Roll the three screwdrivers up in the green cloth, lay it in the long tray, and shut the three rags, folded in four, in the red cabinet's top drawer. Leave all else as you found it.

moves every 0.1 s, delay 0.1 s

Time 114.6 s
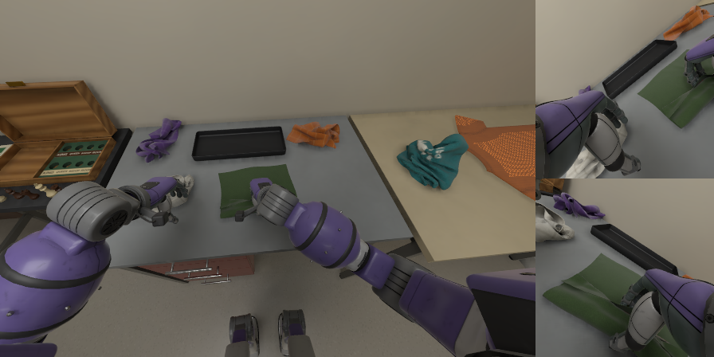C555 R490631319489599503480495598039t515510625i522564626m504564626r487561621e566599256 L439609304500600500499500400059t515491625i521416626m504416626r487415622e402587220 E495555

hold
hold
hold
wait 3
Rm500492497
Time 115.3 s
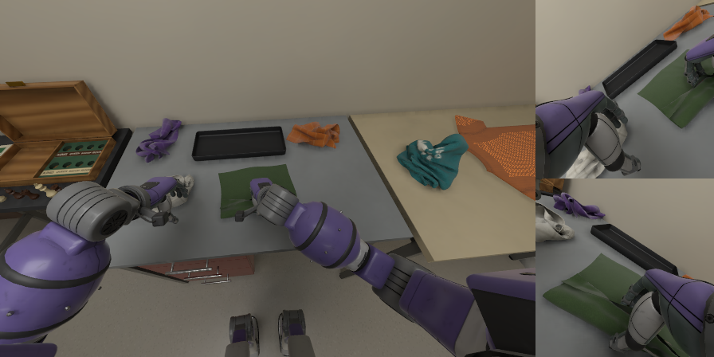C555 R490631319489599503480495598039t515510625i522564626m504564626r487561621e566599256 L439609304500600500499500400059t515491625i521416626m504416626r487415622e402587220 E495555

hold
hold
hold
hold
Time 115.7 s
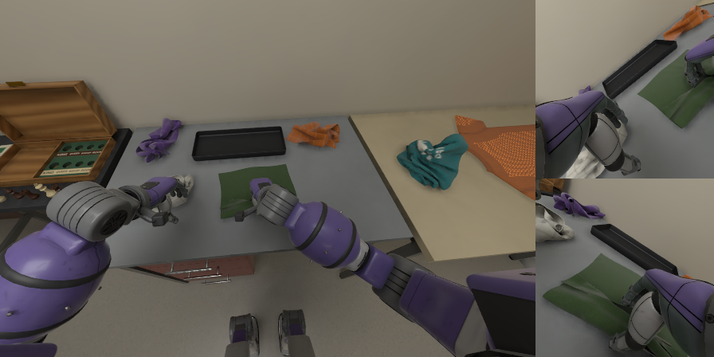C555 R490631319489599503480495598039t515510625i522564626m504564626r487561621e566599256 L439609304500600500499500400059t515491625i521416626m504416626r487415622e402587220 E495555

hold
hold
hold
hold
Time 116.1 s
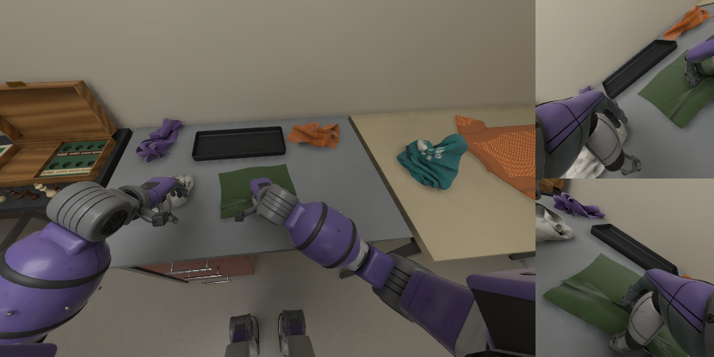C555 R490631319489599503480495598039t515510625i522564626m504564626r487561621e566599256 L439609304500600500499500400059t515491625i521416626m504416626r487415622e402587220 E495555

hold
hold
hold
hold
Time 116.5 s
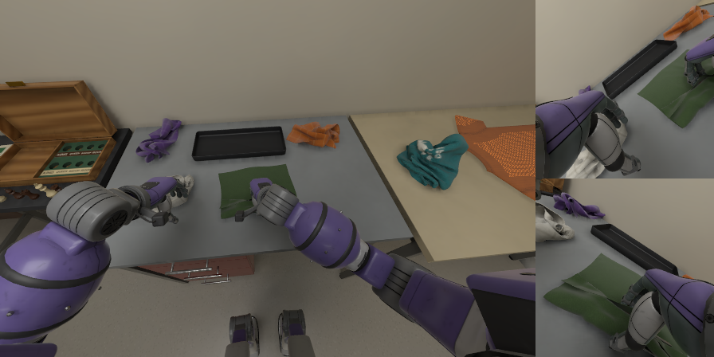C555 R490631319489599503480495598039t515510625i522564626m504564626r487561621e566599256 L439609304500600500499500400059t515491625i521416626m504416626r487415622e402587220 E495555

hold
hold
hold
Rm500492497
